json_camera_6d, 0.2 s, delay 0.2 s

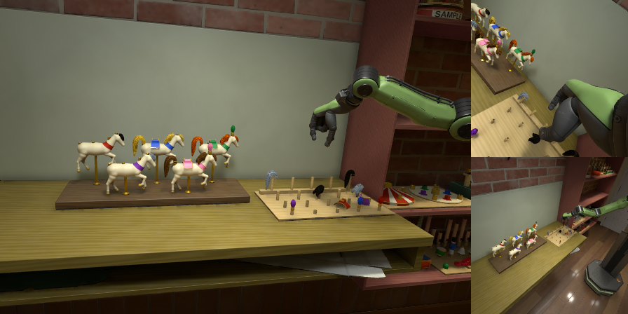R 263 -54 1033, -7 92 37, -51 -36 78, 25, tips 15 19 124, 15 75 125, 7 43 74, -10 40 66. Base. Camera 412, 7 -97 -25
{"arm": {"position": [0.263, -0.054, 1.033], "rotation": [-0.855, 0.135, -0.501, -0.514, -0.356, 0.780], "gripper": 0.025, "thumb": [0.015, 0.019, 0.124], "index": [0.015, 0.075, 0.125], "middle": [0.007, 0.043, 0.074], "ring": [-0.010, 0.040, 0.066]}, "base": [0.000, 0.000, 0.000]}

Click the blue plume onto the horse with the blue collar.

{"arm": {"position": [0.262, -0.054, 1.034], "rotation": [-0.854, 0.136, -0.502, -0.515, -0.355, 0.780], "gripper": 0.026, "thumb": [0.015, 0.018, 0.124], "index": [0.015, 0.075, 0.125], "middle": [0.006, 0.044, 0.074], "ring": [-0.010, 0.040, 0.066]}, "base": [-0.093, 0.000, 0.009]}
